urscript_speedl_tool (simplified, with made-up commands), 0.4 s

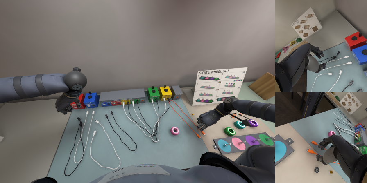R 442 632 215, 2 100 -4, -92 0 -39, 25, tips 15 27 124, 24 67 125, 6 67 125, -10 40 66, -22 39 59. L -343 437 254, -1 100 5, 96 0 29, 24, tips 15 -27 124, 23 -66 125, 6 -67 125, -10 -40 66, -21 -39 60. Base. Head -7 50. Camera 681, 0 77 64, 100 0 0

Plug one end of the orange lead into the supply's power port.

right: speedl(in_tool([0.041, -0.006, 0.037, 0.00, 0.00, -0.02]), a=5)
right: rq_move(187)
right: set_thumb([0.000, 0.000, 0.000])
right: set_index([0.000, 0.000, 0.000])
right: set_middle([0.000, 0.000, 0.000])
right: set_ring([0.000, 0.000, 0.000])
right: set_little([0.000, 0.000, 0.000])
left: speedl(in_tool([0.000, 0.000, 0.000, 0.00, 0.00, 0.00]), a=5)
left: rq_move(190)
left: set_thumb([0.000, 0.000, 0.000])
left: set_index([0.000, 0.000, 0.000])
left: set_middle([0.000, 0.000, 0.000])
left: set_ring([0.000, 0.000, 0.000])
left: set_little([0.000, 0.000, 0.000])
set_base([0.000, 0.000, 0.000])
set_head([0.00, 0.00])
